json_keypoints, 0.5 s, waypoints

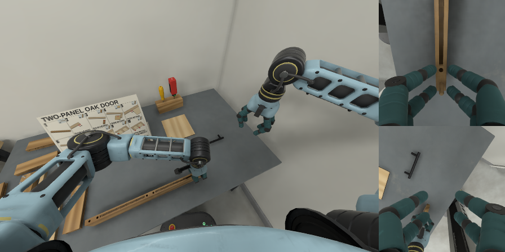R 400 -268 301, 0 0 -100, -70 -71 0, 38, tips 19 -28 131, 19 27 131, -19 27 131, -19 -28 131. L 321 -58 86, 4 1 -100, 95 30 4, 15, tips 19 16 131, 19 -15 131, -19 -16 131, -19 16 131. Base. Camera 129 -10 666, 62 -6 -78, -10 -99 0
{"right": {"points": [399.2, -267.9, 421.1, 420.2, -247.2, 301.2, 379.2, -288.9, 301.1], "thumb": [18.6, -27.6, 131.0], "index": [18.6, 27.0, 130.9], "middle": [-18.6, 27.0, 131.0], "ring": [-18.6, -27.5, 131.1]}, "left": {"points": [317.0, -59.6, 206.0, 338.1, -52.6, 86.8, 304.6, -63.1, 85.4], "thumb": [18.8, 15.9, 130.7], "index": [18.6, -15.3, 130.6], "middle": [-18.6, -15.9, 130.9], "ring": [-18.6, 15.6, 130.9]}, "base": [0.0, 0.0, 0.000]}

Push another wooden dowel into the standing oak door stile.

{"right": {"points": [399.4, -268.3, 421.0, 420.5, -247.2, 301.1, 379.1, -289.3, 301.0], "thumb": [18.6, -27.9, 131.0], "index": [18.6, 27.8, 130.8], "middle": [-18.6, 27.8, 130.9], "ring": [-18.6, -27.5, 131.0]}, "left": {"points": [309.6, 2.3, 223.9, 330.7, 9.2, 104.7, 297.1, -1.2, 103.3], "thumb": [18.8, 16.0, 130.7], "index": [18.6, -15.5, 130.5], "middle": [-18.6, -14.8, 130.9], "ring": [-18.6, 16.2, 131.7]}, "base": [0.0, -0.1, 0.000]}
